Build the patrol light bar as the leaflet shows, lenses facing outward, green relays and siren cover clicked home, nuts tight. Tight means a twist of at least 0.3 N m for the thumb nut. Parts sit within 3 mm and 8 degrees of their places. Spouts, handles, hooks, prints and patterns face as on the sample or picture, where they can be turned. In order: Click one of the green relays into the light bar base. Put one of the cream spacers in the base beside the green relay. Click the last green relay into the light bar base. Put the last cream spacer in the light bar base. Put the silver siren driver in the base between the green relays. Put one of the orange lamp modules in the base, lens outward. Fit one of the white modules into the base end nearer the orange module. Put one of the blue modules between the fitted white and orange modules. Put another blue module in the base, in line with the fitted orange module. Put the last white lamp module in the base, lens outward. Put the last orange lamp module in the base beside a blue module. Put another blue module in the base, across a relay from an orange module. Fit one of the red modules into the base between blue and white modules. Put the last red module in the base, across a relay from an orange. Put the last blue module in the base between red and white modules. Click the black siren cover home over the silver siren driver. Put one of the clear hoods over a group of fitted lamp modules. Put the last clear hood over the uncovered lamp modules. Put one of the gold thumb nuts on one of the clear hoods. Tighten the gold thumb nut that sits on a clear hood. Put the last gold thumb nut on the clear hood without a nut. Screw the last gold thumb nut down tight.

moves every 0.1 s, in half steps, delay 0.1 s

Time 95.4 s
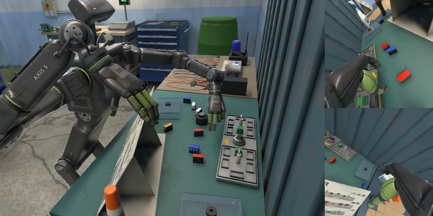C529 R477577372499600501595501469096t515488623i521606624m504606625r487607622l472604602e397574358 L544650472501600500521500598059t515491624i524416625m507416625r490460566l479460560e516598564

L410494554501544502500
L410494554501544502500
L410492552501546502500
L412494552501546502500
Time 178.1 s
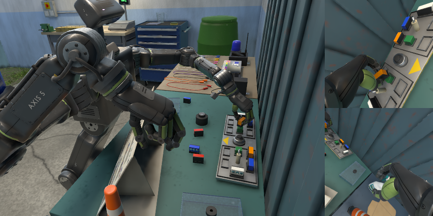C529 R492575340500600500600500495035t515522624i524572625m507572625r490540566l478539560e410574337 L587649471512598516421500561017t514469624i523438625m506437625r490457556l478458551e529592546

L540518493500454500500e516508440
L526524496500468500500
L513522500500482500500
L503514503500492500500
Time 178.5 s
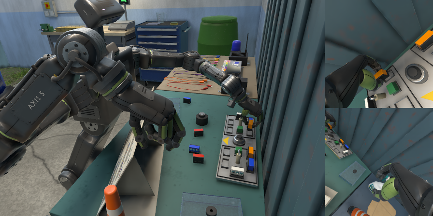C529 R492575340500600500600500495035t515522624i524572625m507572625r490540566l478539560e410574337 L595653469507598519406499535017t514469624i523438625m506437625r490457556l478458551e531594536

hold
hold
hold
L498500501499500498500
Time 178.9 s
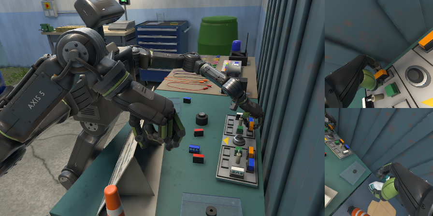C529 R492575340500600500600500495035t515522624i524572625m507572625r490540566l478539560e410574337 L595654469506598520406500533017t514469624i523438625m506437625r490457556l478458551e531595536

L498504501501496497500
L498506501501494497500
L498506501501494497500
L496508501501494497500
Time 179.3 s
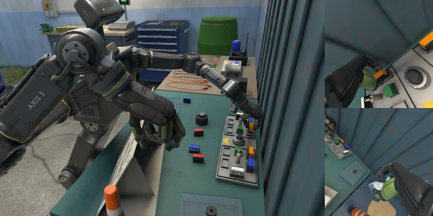C529 R492575340500600500600500495035t515522624i524572625m507572625r490540566l478539560e410574337 L595656469507598521405501530017t514469624i523438625m506437625r490457556l478458551e532596534

L498508501499496498500
L499508503
L499508503t502482494m500510495
L499508503
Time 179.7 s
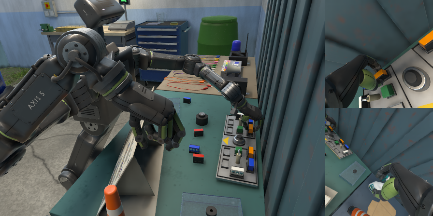C529 R492575340500600500600500495035t515522624i524572625m507572625r490540566l478539560e410574337 L595658469508598521404502528017t513469624i523438625m506437625r490457556l478458551e531597534

L499510503
L499508503
hold
hold
hold
